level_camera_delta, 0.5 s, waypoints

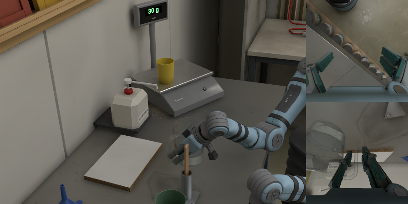R 48 834 1163, -51 76 40, -58 5 -81, 28. L 225 855 737, 0 100 0, 38 0 -92, 120. Camera 918, -2 47 88, 100 4 0

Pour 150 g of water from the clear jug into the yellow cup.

R467512527505499507500 L500500500500500500500
